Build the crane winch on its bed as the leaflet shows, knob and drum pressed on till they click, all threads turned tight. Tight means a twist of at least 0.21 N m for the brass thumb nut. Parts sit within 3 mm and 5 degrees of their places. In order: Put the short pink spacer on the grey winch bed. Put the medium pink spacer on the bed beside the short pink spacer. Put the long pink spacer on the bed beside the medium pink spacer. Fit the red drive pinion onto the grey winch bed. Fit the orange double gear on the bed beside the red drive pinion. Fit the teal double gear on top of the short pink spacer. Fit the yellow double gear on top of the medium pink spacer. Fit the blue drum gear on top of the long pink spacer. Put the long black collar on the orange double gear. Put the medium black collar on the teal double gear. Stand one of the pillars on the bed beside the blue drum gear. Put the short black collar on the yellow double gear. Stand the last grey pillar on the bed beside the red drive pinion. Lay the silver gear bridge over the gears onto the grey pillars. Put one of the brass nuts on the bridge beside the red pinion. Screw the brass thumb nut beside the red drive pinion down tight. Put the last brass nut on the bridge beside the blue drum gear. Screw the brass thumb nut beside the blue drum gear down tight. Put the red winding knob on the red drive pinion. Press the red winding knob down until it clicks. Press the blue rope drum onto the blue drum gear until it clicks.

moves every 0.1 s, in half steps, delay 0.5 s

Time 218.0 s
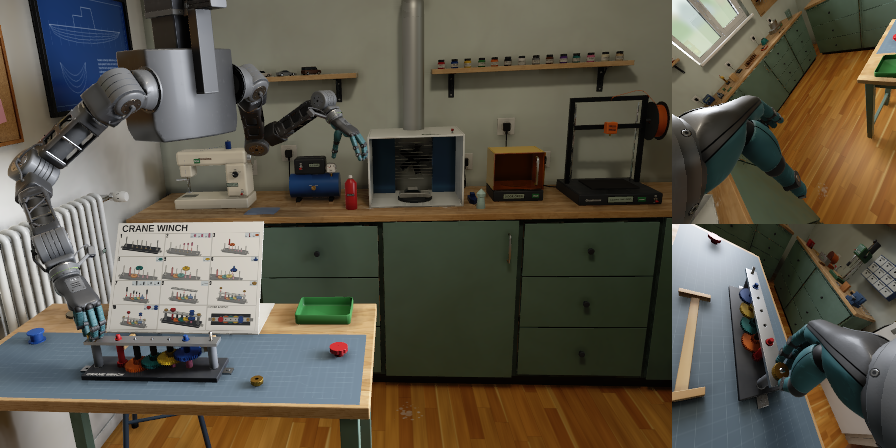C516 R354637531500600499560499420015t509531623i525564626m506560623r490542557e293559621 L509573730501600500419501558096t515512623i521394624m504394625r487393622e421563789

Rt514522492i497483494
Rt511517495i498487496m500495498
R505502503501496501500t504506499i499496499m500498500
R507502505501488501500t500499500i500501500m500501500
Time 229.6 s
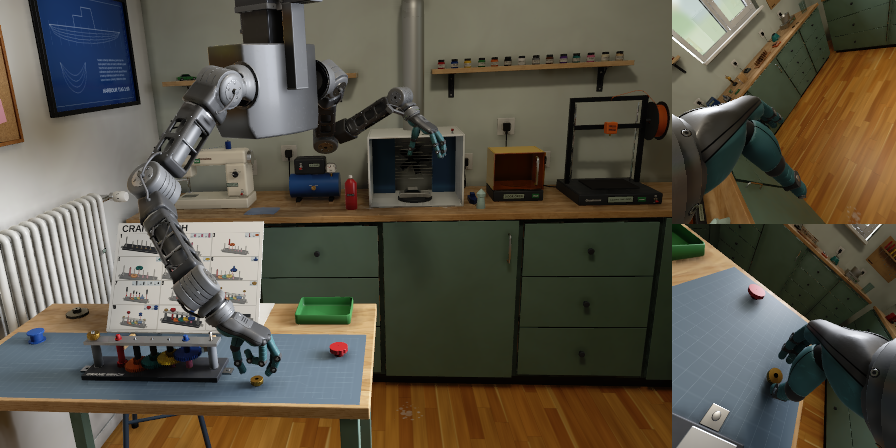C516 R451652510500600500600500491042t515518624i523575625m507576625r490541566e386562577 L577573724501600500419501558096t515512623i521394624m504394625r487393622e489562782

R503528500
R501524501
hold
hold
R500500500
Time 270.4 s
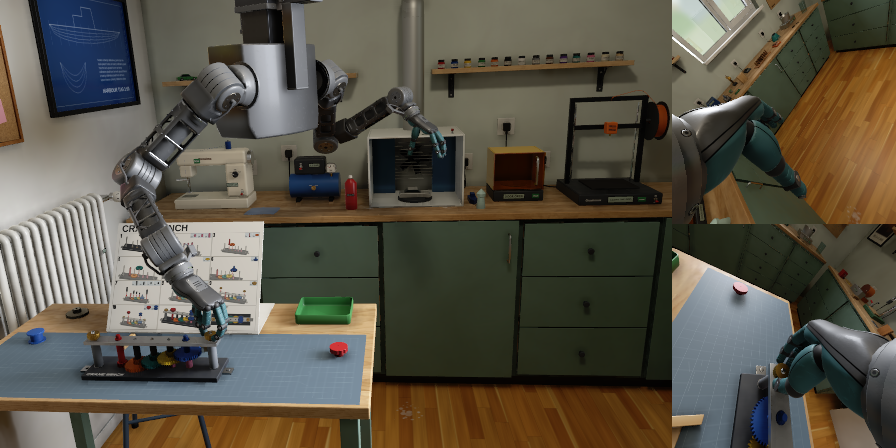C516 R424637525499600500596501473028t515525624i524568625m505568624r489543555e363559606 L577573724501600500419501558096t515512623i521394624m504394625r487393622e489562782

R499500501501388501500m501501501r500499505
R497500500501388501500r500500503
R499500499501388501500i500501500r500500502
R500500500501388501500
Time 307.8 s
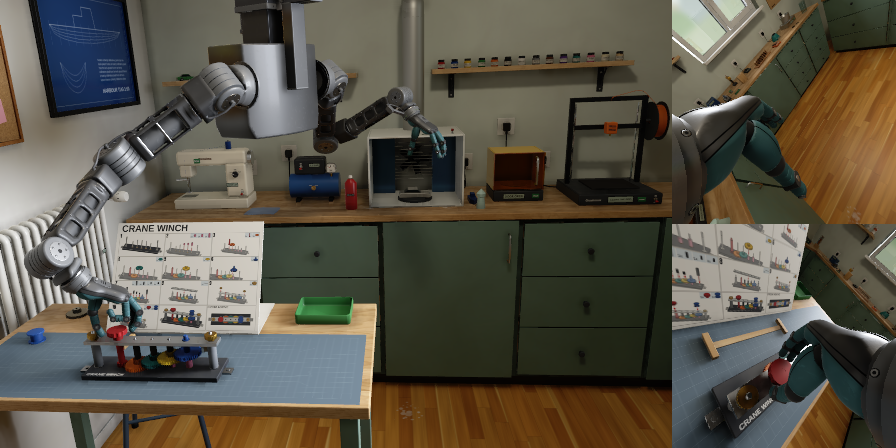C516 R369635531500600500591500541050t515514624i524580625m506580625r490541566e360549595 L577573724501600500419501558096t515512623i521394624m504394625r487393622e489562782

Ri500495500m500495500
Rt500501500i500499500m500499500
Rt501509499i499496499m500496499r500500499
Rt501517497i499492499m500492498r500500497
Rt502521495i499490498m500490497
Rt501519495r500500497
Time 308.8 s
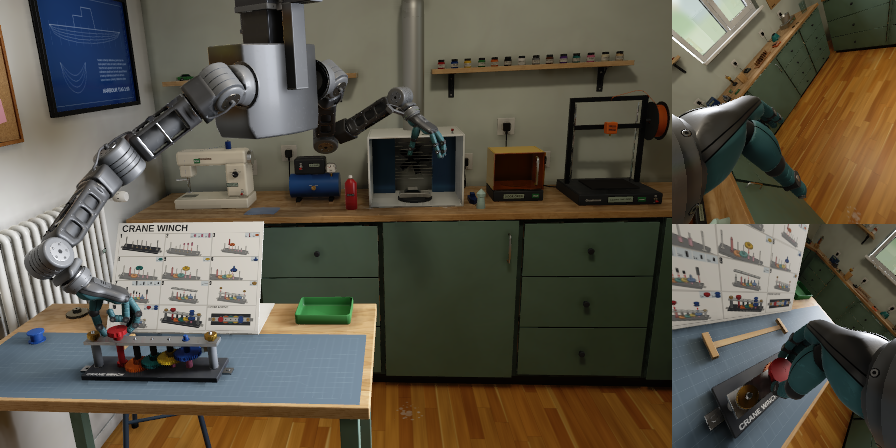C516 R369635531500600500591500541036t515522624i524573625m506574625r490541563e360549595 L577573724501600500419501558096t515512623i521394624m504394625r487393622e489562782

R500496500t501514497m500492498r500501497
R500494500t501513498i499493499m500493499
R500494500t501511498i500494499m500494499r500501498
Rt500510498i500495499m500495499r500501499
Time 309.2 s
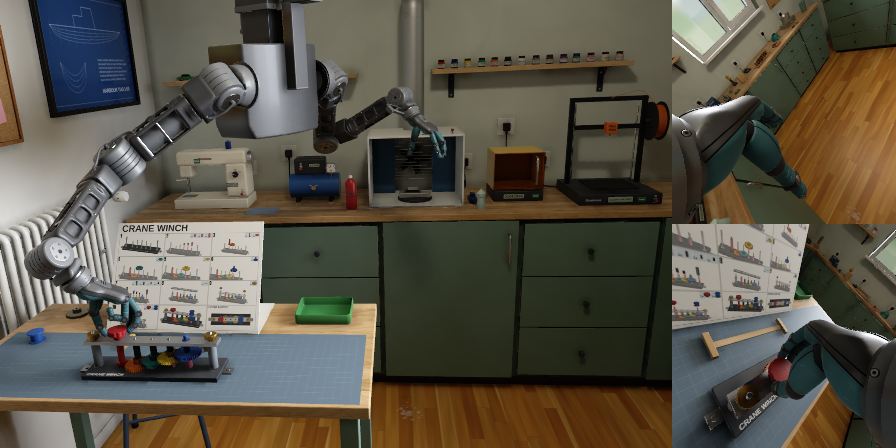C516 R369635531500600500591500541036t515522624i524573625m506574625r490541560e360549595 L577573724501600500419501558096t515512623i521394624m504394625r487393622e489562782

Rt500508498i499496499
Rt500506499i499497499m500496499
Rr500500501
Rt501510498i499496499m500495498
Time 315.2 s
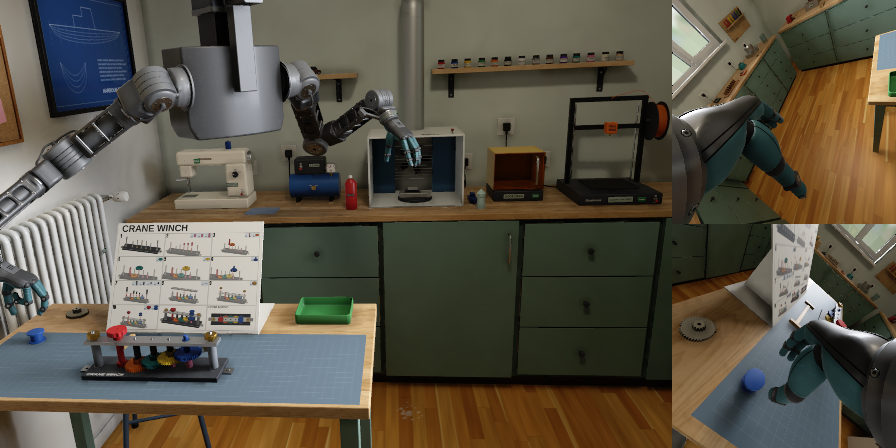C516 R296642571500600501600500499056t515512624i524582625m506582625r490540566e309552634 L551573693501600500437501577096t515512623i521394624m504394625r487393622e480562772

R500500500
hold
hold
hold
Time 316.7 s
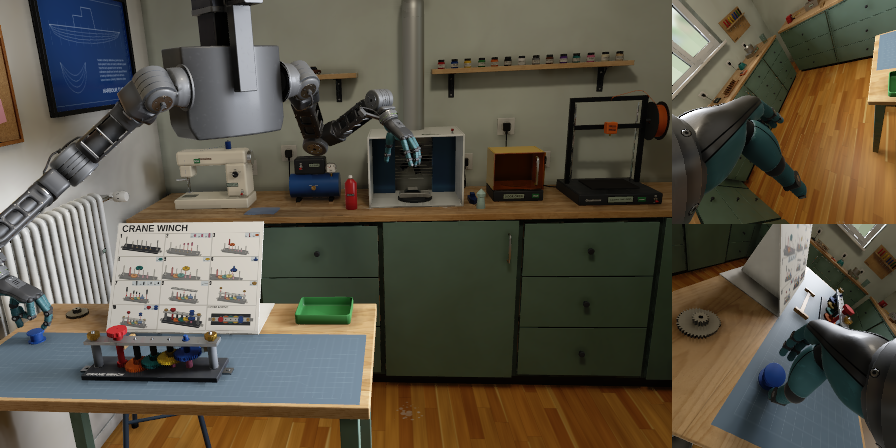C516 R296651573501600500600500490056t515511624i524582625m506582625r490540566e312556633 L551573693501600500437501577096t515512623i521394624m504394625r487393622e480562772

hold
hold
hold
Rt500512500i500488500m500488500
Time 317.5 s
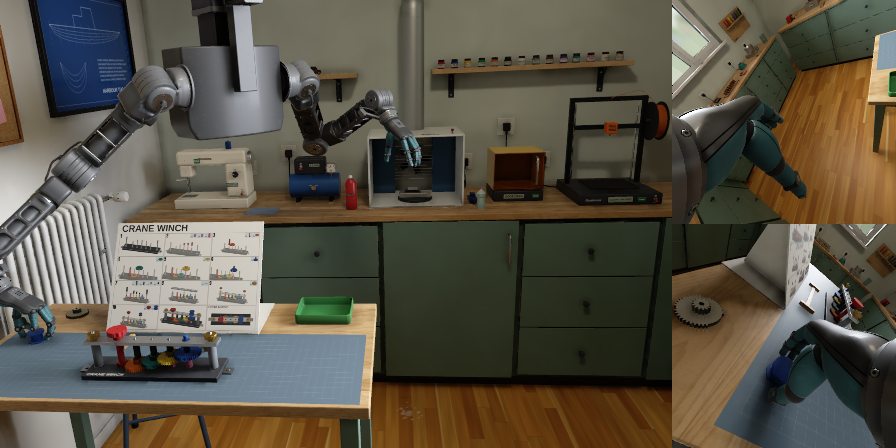C516 R296657573500600500600500491055t515512624i524582625m506582625r490540566e314559630 L551573693501600500437501577096t515512623i521394624m504394625r487393622e480562772

Rt500501499i499497499m500498499
Rt501509497i499494498m500495498r500500498
Rt502519495i499492498m500493497r500500497
R500496500t502520495i499491498m500492497r500500497
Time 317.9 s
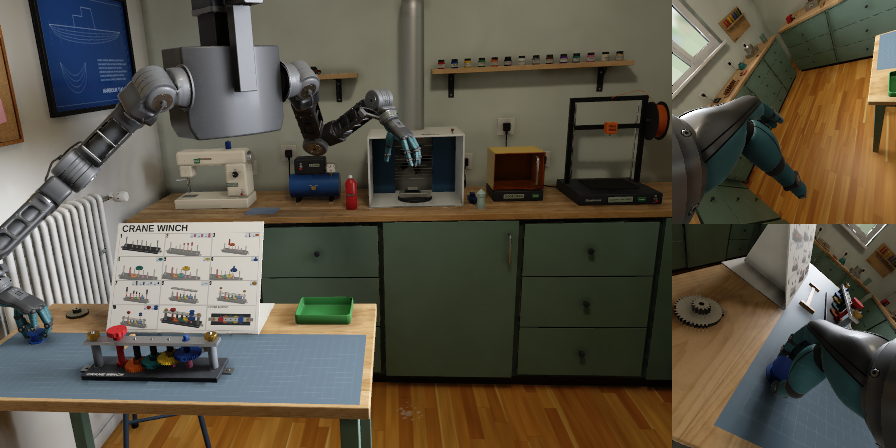C516 R296657573500600500600500491029t515524624i524569626m506569625r490540566e314559630 L551573693501600500437501577096t515512623i521394624m504394625r487393622e480562772

R501486499i499490498m500491497r500500497
R506474497500498500500i498489497m500490496r500500497
R512464495500494500500t501517495m500490497r500500497
R532460488500490500500r500500497e483480523
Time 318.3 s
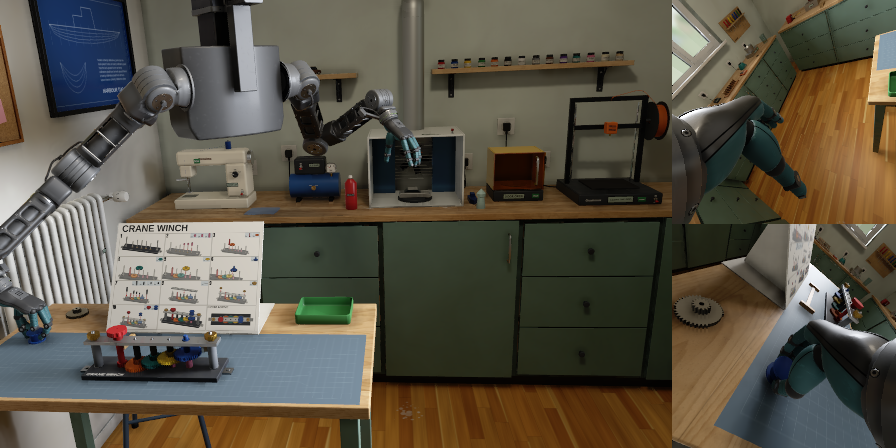C516 R296657573500600500600500491024t516527623i524567625m506566625r490540564e314559630 L551573693501600500437501577096t515512623i521394624m504394625r487393622e480562772

R561460475500488500500
R583464466500486500500r500501497
R593468463500484500500
R594470461501484499500
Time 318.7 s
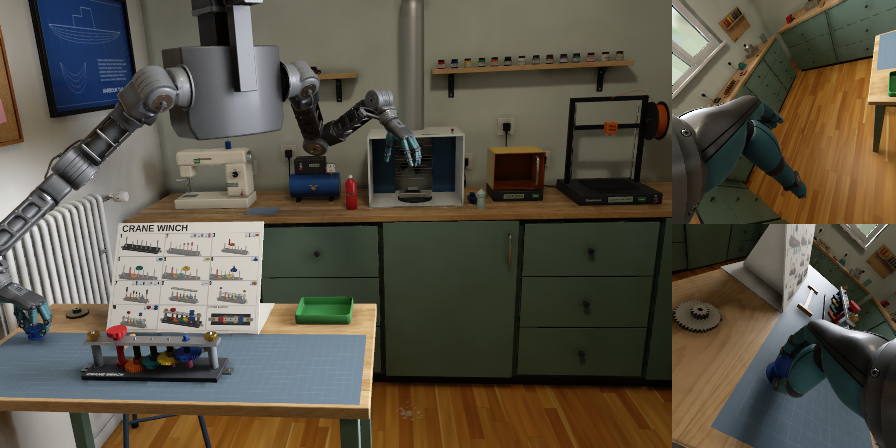C516 R298650572500600500600500493023t515528623i523566625m506566625r490540560e312557633 L551573693501600500437501577096t515512623i521394624m504394625r487393622e480562772

R594470458500484497500r500501499
R596468460499486499500
R597468461499486499500
R596470460500486500500r499501499e502500460
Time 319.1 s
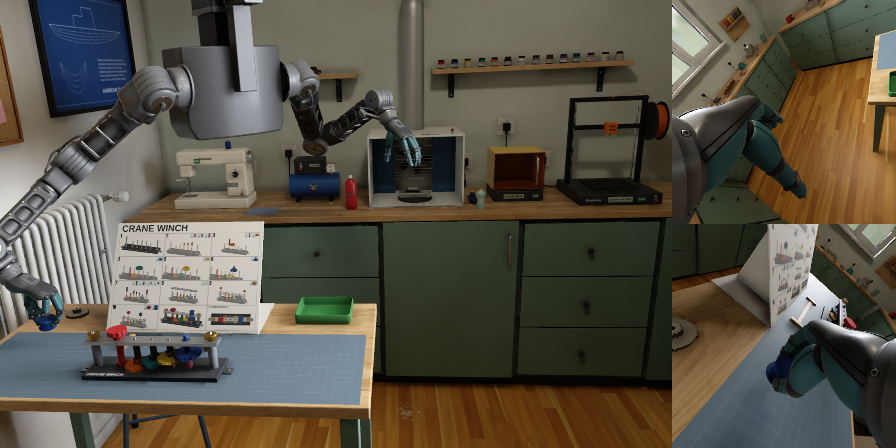C516 R313644566499600500600501503023t515528623i523566625m506566625r490541557e310554636 L551573693501600500437501577096t515512623i521394624m504394625r487393622e480562772

R596468457500484500500
R594468458500484500500
R596470463500486497500
R596470463500486497500
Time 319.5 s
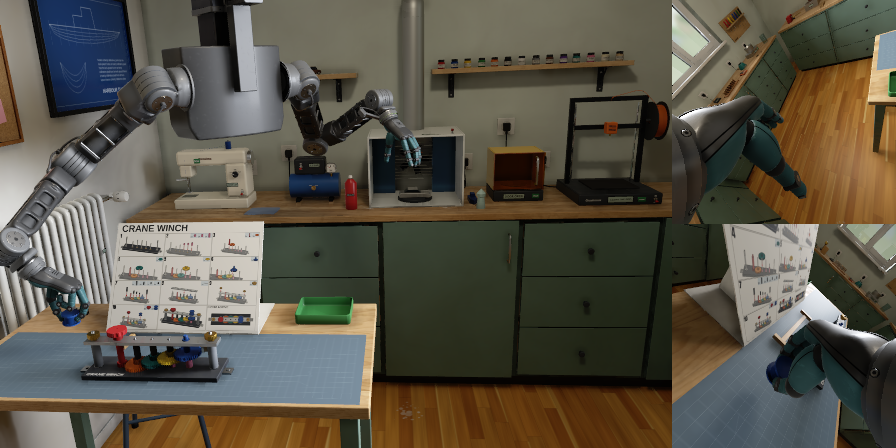C516 R336636557500600500599500515023t515528623i523566625m506566625r490542556e311555632 L551573693501600500437501577096t515512623i521394624m504394625r487393622e480562772

R596472460500484500500
R597478459500484500500
R597488459500486500500
R597498459499486499500
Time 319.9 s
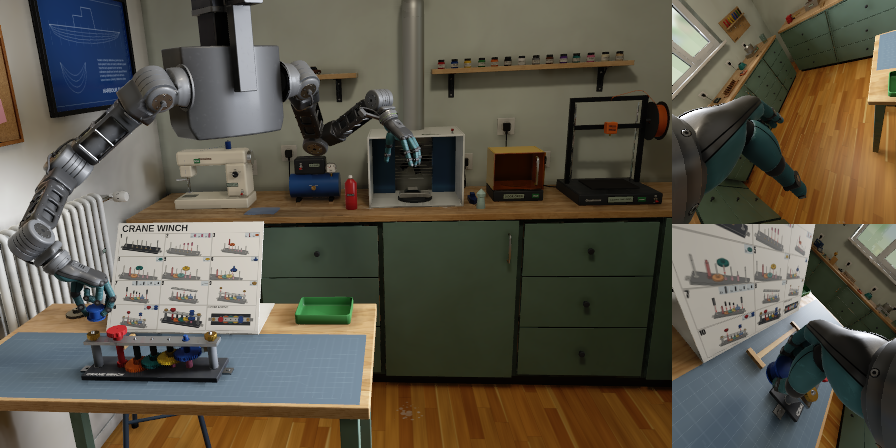C516 R354630549500600500597500525023t515528623i523566625m506566625r489543555e313556621 L551573693501600500437501577096t515512623i521394624m504394625r487393622e480562772

R599506457499486499500
R599510457500486500500
R600510459501486499500
R593510463499484499500
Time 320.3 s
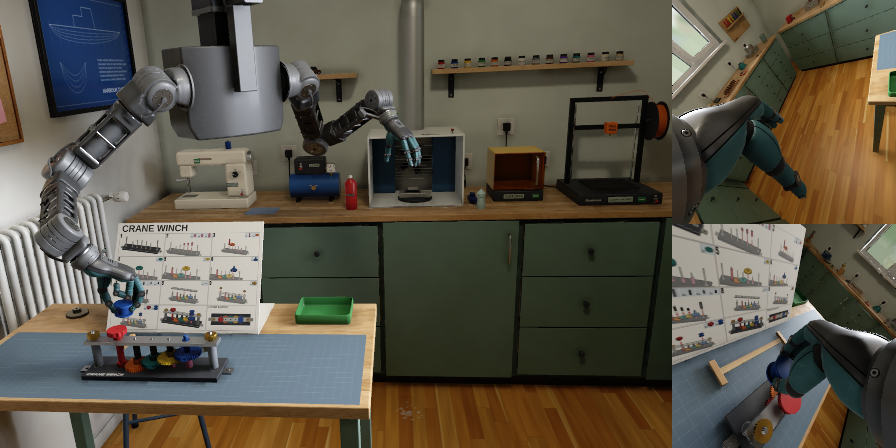C516 R378626540499600500593501538023t515528623i523566625m506566625r489543555e319558607 L551573693501600500437501577096t515512623i521394624m504394625r487393622e480562772

R578512467499484499500
R558514475500486500500
R535516485500490500500
R516514494500492500500
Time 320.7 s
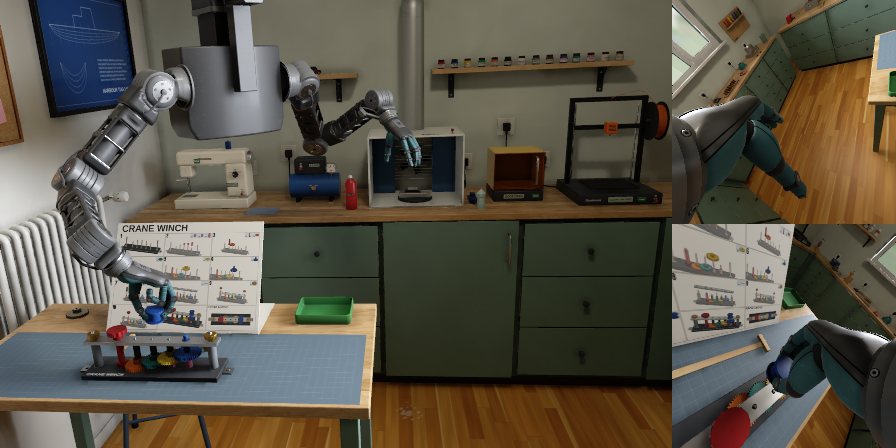C516 R396628532500600501589500546023t515528623i523566625m506566625r489543555e335562593 L551573693501600500437501577096t515512623i521394624m504394625r487393622e480562772

R503508500
R500502500
hold
hold
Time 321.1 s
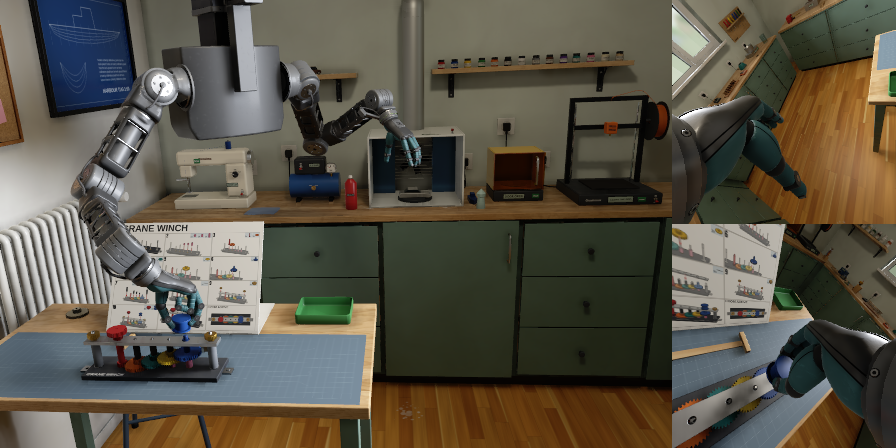C516 R410631526500600501583500556023t515528623i523566625m506566625r489543555e349564585 L551573693501600500437501577096t515512623i521394624m504394625r487393622e480562772

R497502500494500487500
R493506501491500475500
R491514502495500483500
R497516500497500494500
R501512499
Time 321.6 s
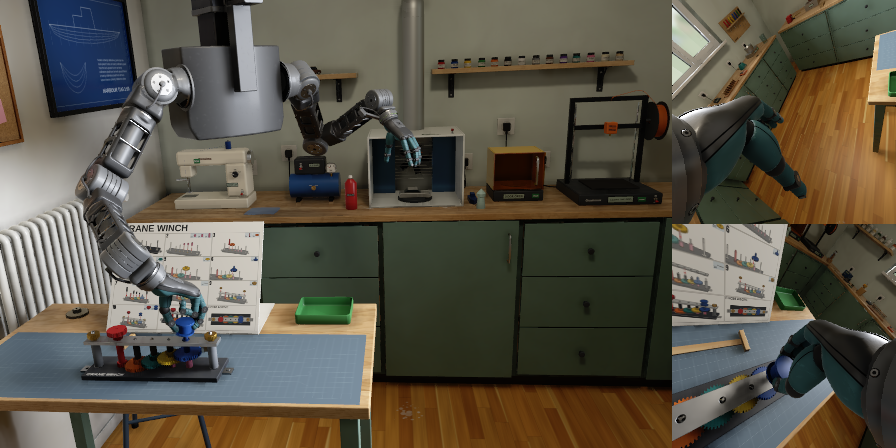C516 R410632526500600501582500557023t515528623i523566625m506566625r489543555e350564584 L551573693501600500437501577096t515512623i521394624m504394625r487393622e480562772

R500510500
R500506500
hold
hold
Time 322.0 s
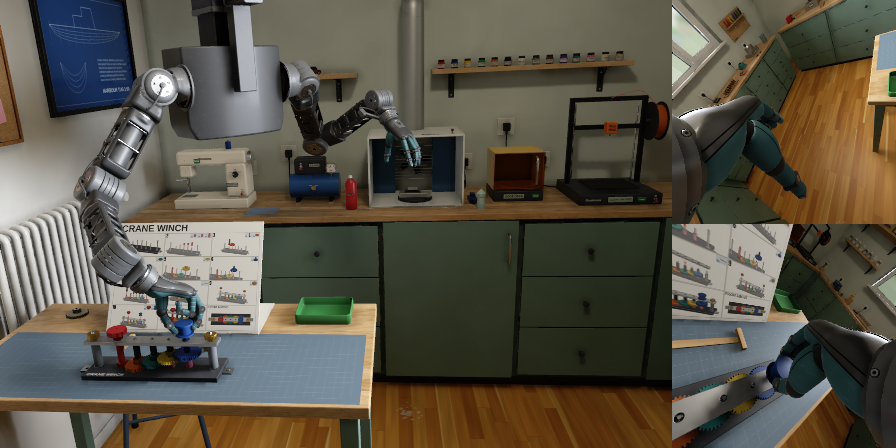C516 R410634526511599497582492557023t515528623i523566625m506566625r489543555e348566587 L551573693501600500437501577096t515512623i521394624m504394625r487393622e480562772

hold
R500510500
R497518500
R496520498
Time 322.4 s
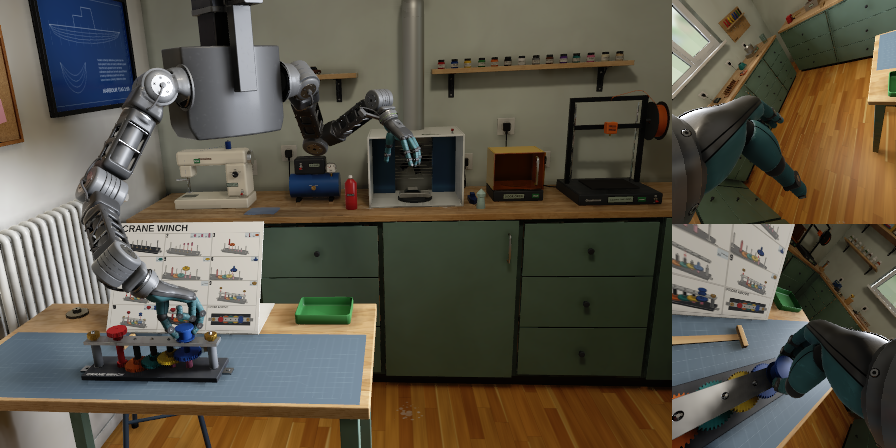C516 R410635526511599496582493557023t515528623i523566625m506566625r489543555e349566587 L551573693501600500437501577096t515512623i521394624m504394625r487393622e480562772

R494524500
R494524500
hold
hold
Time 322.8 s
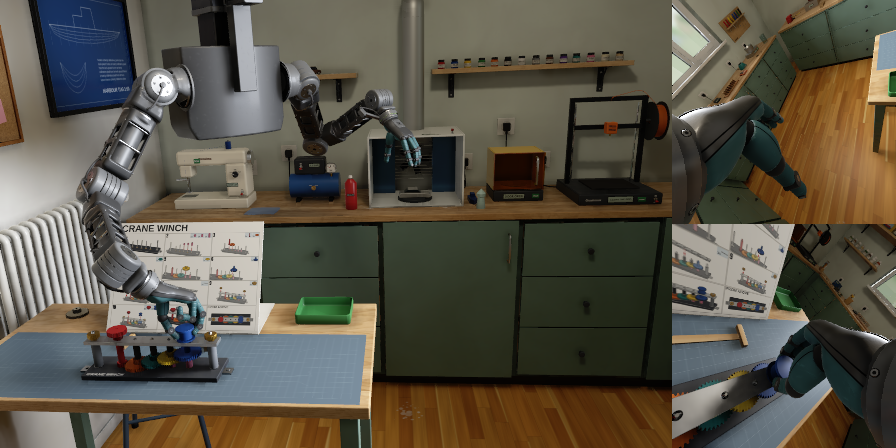C516 R410636526512599496582492557023t516528623i523566625m506566625r489543555e349566587 L551573693501600500437501577096t515512623i521394624m504394625r487393622e480562772

R498510504
R500500506
R501496504
R501492501
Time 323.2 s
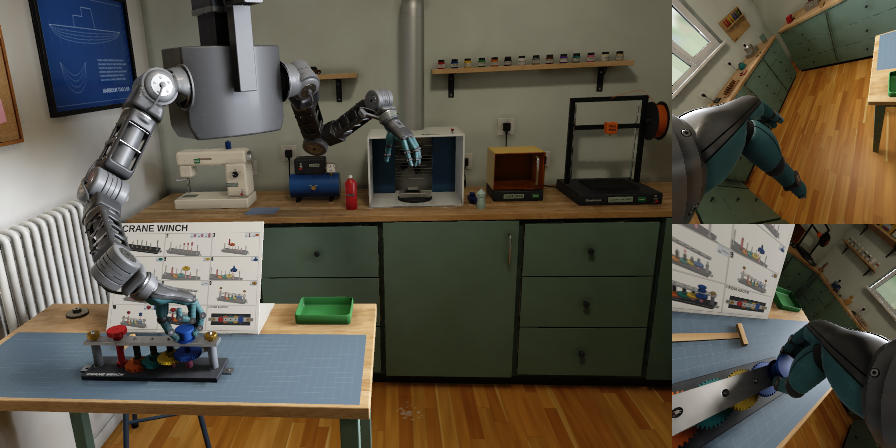C516 R410636526513599497582492557022t516529623i524567625m506566625r489543555e350566587 L551573693501600500437501577096t515512623i521394624m504394625r487393622e480562772

R500490500
R500492500
R500496500
hold
hold
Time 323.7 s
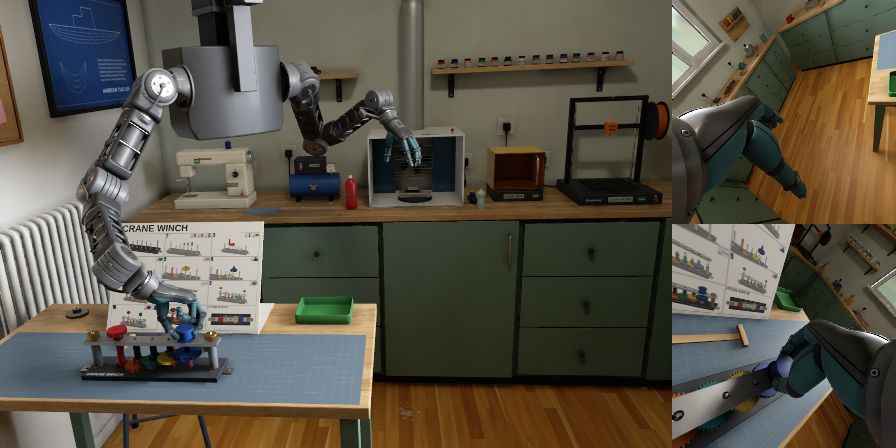C516 R410635526511599496582493557023t516528623i523566625m506566625r489543555e349566587 L551573693501600500437501577096t515512623i521394624m504394625r487393622e480562772

hold
hold
R500504500t502518495i499490498
R500508500
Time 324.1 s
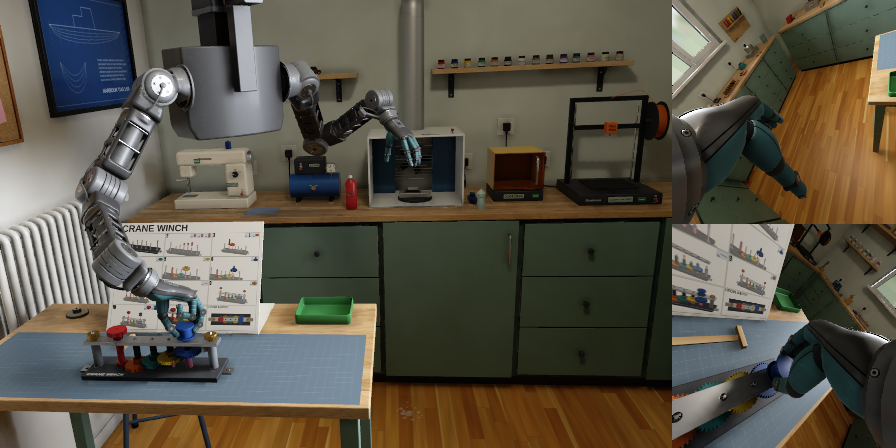C516 R410634526511599496582493557023t516528623i523566625m506566625r489543555e348566587 L551573693501600500437501577096t515512623i521394624m504394625r487393622e480562772

R500508500
R500504500
hold
hold
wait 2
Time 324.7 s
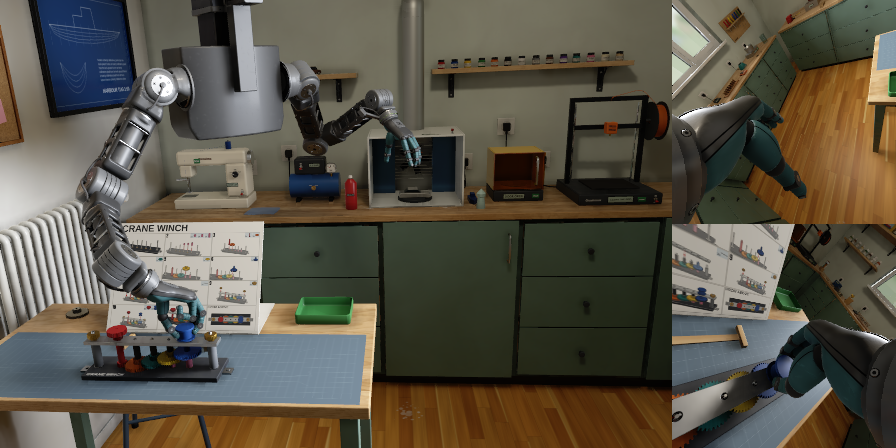C516 R410636526511599496582493557023t516528623i524566625m506566625r489543555e349566587 L551573693501600500437501577096t515512623i521394624m504394625r487393622e480562772

hold
R501500501
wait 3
Rt501509498i499495499m500495499
R500496500t500501500i500499500m500499500
R500494500t500498500i500502500m500502500
R500490500t500496500i500504500m500504500
R500480500501500501500t500490500i500512499m500512499r500499503
R500464500503500506500t500477500i500523499m500522499r501498506
R500442500502500509500t499481501i500518500m500518500r501497506
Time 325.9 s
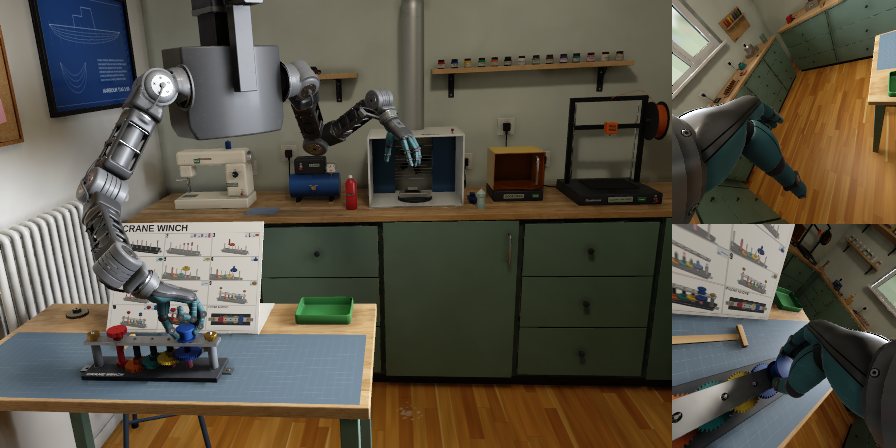C516 R410636526511599496582493557024t516527624i524567626m506566626r489543555e349566587 L551573693501600500437501577096t515512623i521394624m504394625r487393622e480562772

R501426501502500509500t499489500m500510500r500499506
R502418514504500507500i500501500r500500504
R504418526505500509500r500500503
R502430533504500507500r500500502
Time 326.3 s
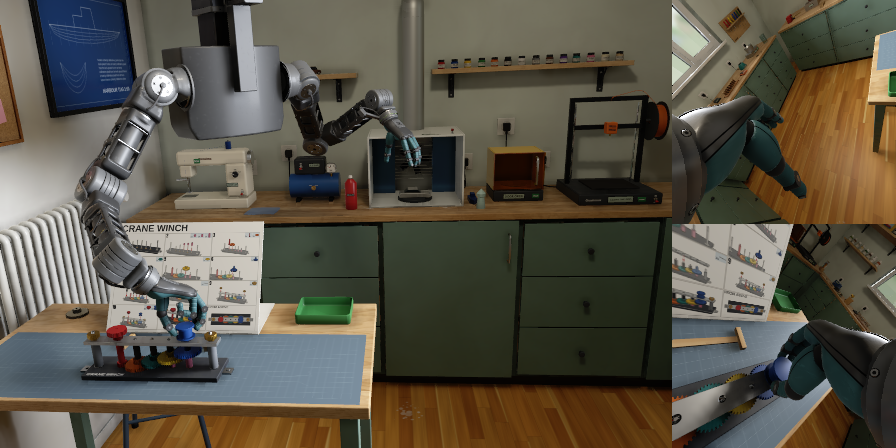C516 R410629526509600497582494557059t516510624i524585625m506584625r490541560e347565587 L551573693501600500437501577096t515512623i521394624m504394625r487393622e480562772

R502446533503500506500
R502472523
R501492507501500501500
hold
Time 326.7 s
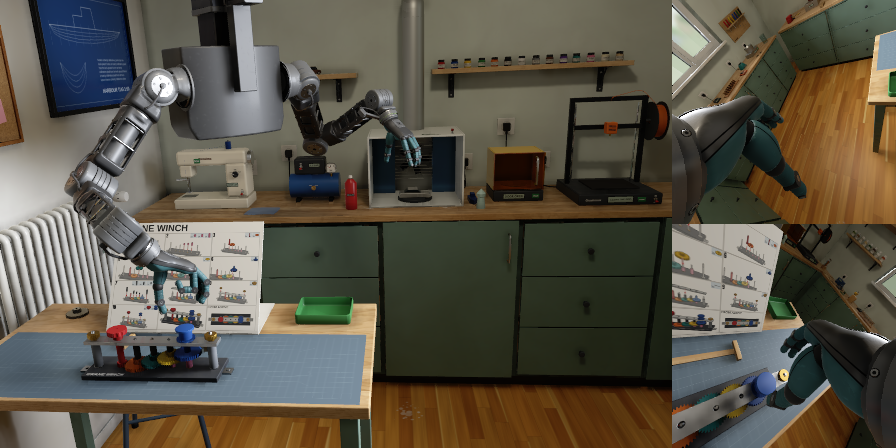C516 R410614529503600499582498557070t515504624i524589625m506590625r490540565e342561586 L551573693501600500437501577096t515512623i521394624m504394625r487393622e480562772

hold
R500500500
hold
hold
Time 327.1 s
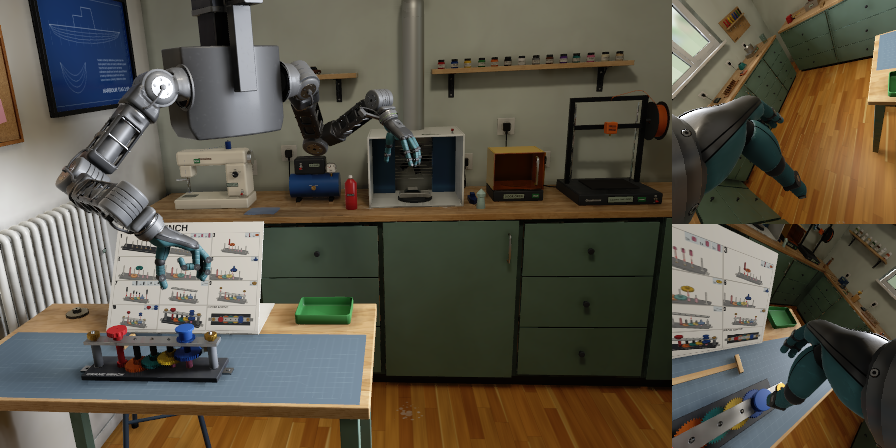C516 R410607534500600500582500557070t515504624i524589625m506590625r490540566e338559587 L551573693501600500437501577096t515512623i521394624m504394625r487393622e480562772

hold
hold
hold
hold
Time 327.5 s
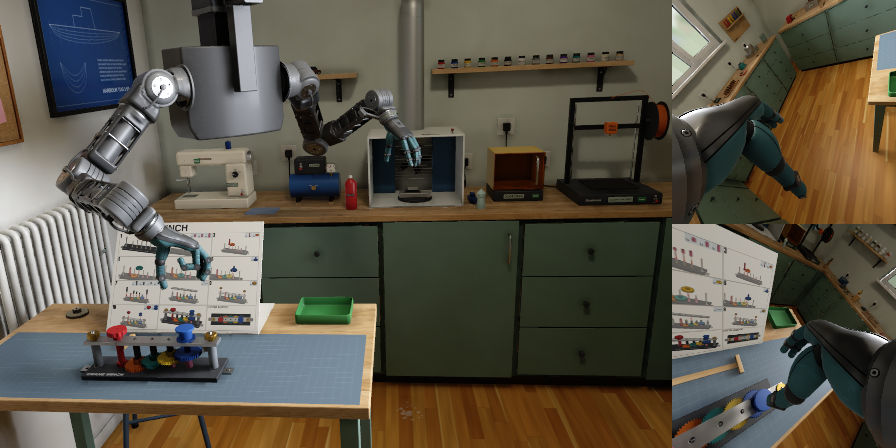C516 R410607534500600500582500557070t515504624i524589625m506590625r490540566e338559587 L551573693501600500437501577096t515512623i521394624m504394625r487393622e480562772

hold
hold
hold
hold
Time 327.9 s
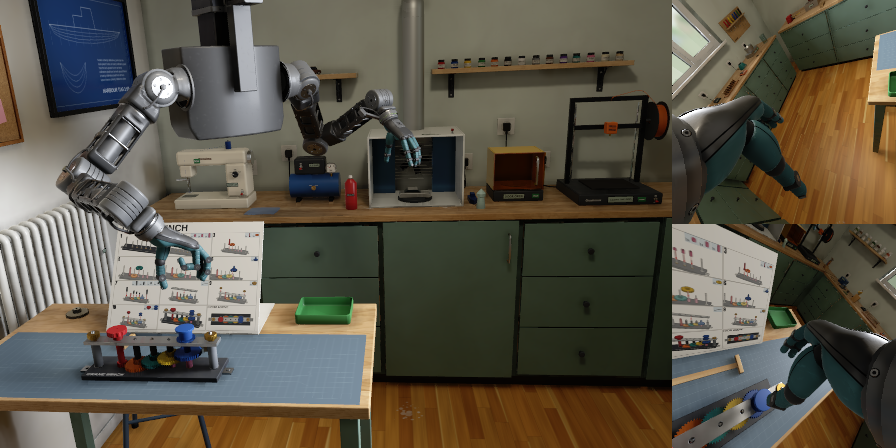C516 R410607534500600500582500557070t515504624i524589625m506590625r490540566e338559587 L551573693501600500437501577096t515512623i521394624m504394625r487393622e480562772

done
